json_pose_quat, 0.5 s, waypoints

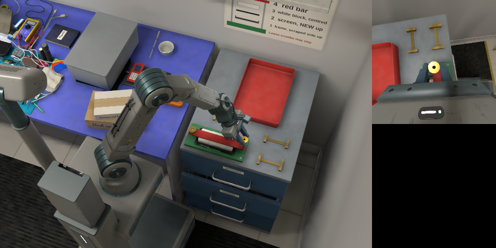R 395 -375 91, 3 -50 -86, -100 -5 -1, 28. Base. Camera -461 -603 1689, 44 25 -86, 43 -90 -4
{"arm": {"position": [0.395, -0.375, 0.091], "rotation": [0.176, 0.698, -0.666, 0.193], "gripper": 0.028}, "base": [0.000, 0.000, 0.000]}

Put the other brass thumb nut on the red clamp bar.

{"arm": {"position": [0.385, -0.368, 0.083], "rotation": [0.177, 0.697, -0.668, 0.189], "gripper": 0.000}, "base": [0.000, 0.000, -0.001]}
